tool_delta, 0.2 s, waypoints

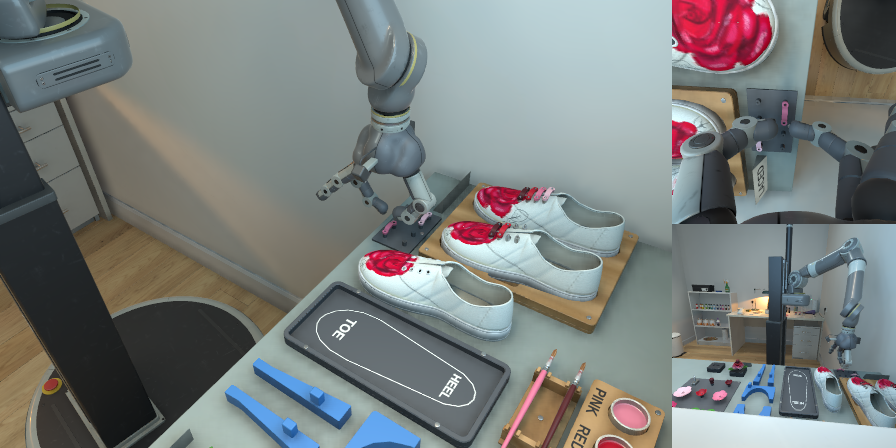R 64 597 753, 1 100 -1, -80 1 60, 12, tips 0 -19 158, 30 124 157, 0 16 160, -30 124 157. Base. Camera 645, -3 63 77, 100 5 0

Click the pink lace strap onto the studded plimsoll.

R500503522499500500500t500500500i500500500m500499500r500500500 B500500500
